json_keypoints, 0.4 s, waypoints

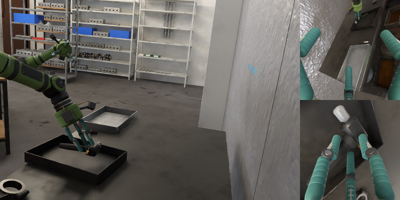R 395 -551 78, 39 -42 -82, 56 -60 57, 37. L 487 89 324, -21 -97 -12, -94 23 -26, 102. Camera 101 -1397 482, 52 82 -25, 85 -52 9
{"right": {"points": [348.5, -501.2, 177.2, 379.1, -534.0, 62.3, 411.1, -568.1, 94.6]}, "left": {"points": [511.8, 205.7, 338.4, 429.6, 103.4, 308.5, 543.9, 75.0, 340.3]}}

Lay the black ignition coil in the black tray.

{"right": {"points": [341.5, -503.6, 136.4, 382.1, -547.5, 31.9, 393.4, -559.5, 43.3]}, "left": {"points": [512.0, 205.8, 338.4, 429.9, 103.5, 308.4, 544.2, 75.1, 340.1]}}
